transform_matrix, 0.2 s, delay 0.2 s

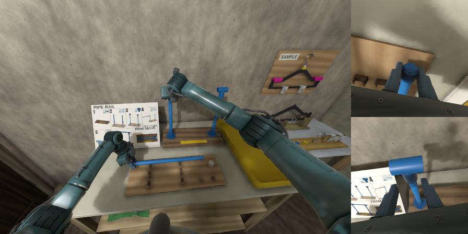R 698 -42 1175, 78 9 -61, 11 -99 0, 44. L 527 179 865, 0 -24 -97, 100 0 0, 28. Base. Head -6 34. Camera 117 -9 1443, 82 -9 -56, -10 -99 0
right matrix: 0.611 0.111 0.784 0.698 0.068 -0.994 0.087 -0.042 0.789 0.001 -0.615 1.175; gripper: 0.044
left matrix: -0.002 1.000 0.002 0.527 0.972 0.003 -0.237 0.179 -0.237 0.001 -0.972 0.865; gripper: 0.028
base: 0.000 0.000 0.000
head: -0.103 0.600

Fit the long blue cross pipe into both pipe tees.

left matrix: 0.015 0.997 0.073 0.544 0.971 0.002 -0.238 0.201 -0.238 0.075 -0.968 0.938; gripper: 0.000
head: -0.105 0.600
